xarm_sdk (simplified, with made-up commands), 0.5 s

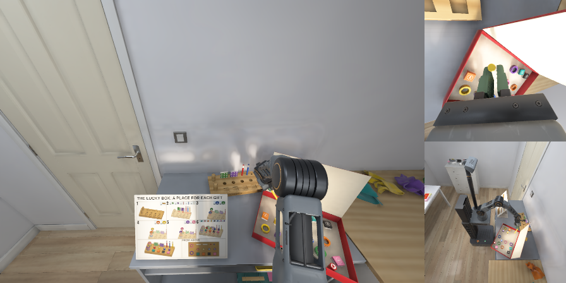R 574 -154 165, 22 -41 -89, 31 -83 46, 10. Base. Camera 29 167 808, 85 1 -53, 1 -100 0
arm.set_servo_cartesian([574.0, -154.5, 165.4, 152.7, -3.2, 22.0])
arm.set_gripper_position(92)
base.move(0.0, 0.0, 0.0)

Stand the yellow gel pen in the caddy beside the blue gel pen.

arm.set_servo_cartesian([681.8, -101.7, 182.7, 163.3, -26.2, 1.7])
arm.set_gripper_position(66)
base.move(0.1, 0.0, 0.0)
